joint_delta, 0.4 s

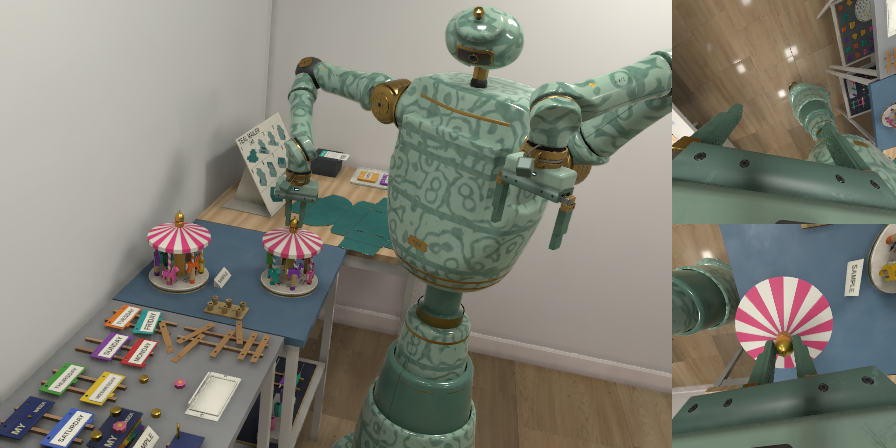R joints -2 93 -34 138 82 -74 -149, 226 -369 193, 0 0 -100, 68 -73 0, 24. L joints 9 140 0 125 161 -83 48, 299 351 502, 0 0 -100, 0 -100 0, 110. Torso joints 466. Base. Camera 1250 880 948, -62 -66 -42, -76 65 11

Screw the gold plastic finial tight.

R502499493499490507972494 L500500501500501500500500 B500500500
